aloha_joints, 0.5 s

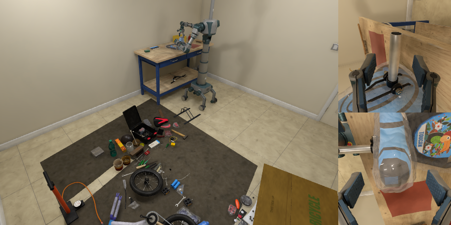R joints 72 2 -70 77 65 -104 -17, 504 59 1124, 4 -2 -100, 100 -8 4, 96. L joints 6 28 -13 106 86 -84 20, 374 110 1012, -6 -86 -50, 2 50 -86, 60. Torso joints 547. Base. Camera -1806 2521 1966, 58 -56 -59, -68 -73 2
[0.108, 0.480, -0.227, 1.850, 1.499, -1.474, 0.357, 0.62, 1.261, 0.043, -1.221, 1.346, 1.133, -1.809, -0.299, 1.00, 0.547, 0.000, 0.000, 0.000]

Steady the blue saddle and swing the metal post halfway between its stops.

[0.121, 0.581, -0.115, 1.854, 1.632, -1.561, 0.354, 0.62, 1.396, 0.207, -1.321, 1.552, 1.347, -1.783, -0.191, 1.00, 0.547, 0.000, 0.000, 0.000]
